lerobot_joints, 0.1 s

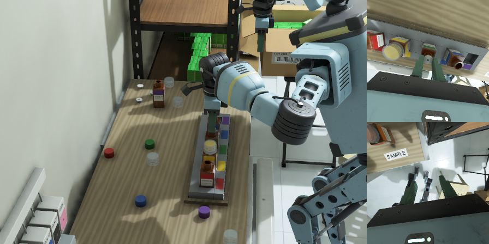R joints 139 15 -91 106 -69 89 -119, 398 -5 180, 0 0 -100, 50 -86 0, 56. L joints 104 111 -64 129 101 -96 49, 275 499 135, 0 2 -100, 50 -87 -1, 21. Torso joints 386. Base. Camera -514 1706 1102, 50 -67 -55, -80 -59 -1
{"right_j1.pos": 139.2, "right_j2.pos": 15.3, "right_j3.pos": -90.8, "right_j4.pos": 106.5, "right_j5.pos": -69.1, "right_j6.pos": 89.0, "right_j7.pos": -119.4, "right_grip.pos": 51, "left_j1.pos": 104.3, "left_j2.pos": 111.3, "left_j3.pos": -64.5, "left_j4.pos": 129.1, "left_j5.pos": 101.0, "left_j6.pos": -96.4, "left_j7.pos": 49.3, "left_grip.pos": 20, "t1.pos": 386.5, "forward.pos": 0.0, "left.pos": 0.0, "turn_left.pos": 0.0}

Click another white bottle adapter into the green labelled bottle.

{"right_j1.pos": 139.3, "right_j2.pos": 15.0, "right_j3.pos": -90.9, "right_j4.pos": 106.0, "right_j5.pos": -69.1, "right_j6.pos": 89.1, "right_j7.pos": -119.5, "right_grip.pos": 51, "left_j1.pos": 103.4, "left_j2.pos": 111.5, "left_j3.pos": -66.6, "left_j4.pos": 129.2, "left_j5.pos": 99.8, "left_j6.pos": -94.1, "left_j7.pos": 48.8, "left_grip.pos": 11, "t1.pos": 386.1, "forward.pos": -0.1, "left.pos": 0.0, "turn_left.pos": 0.0}
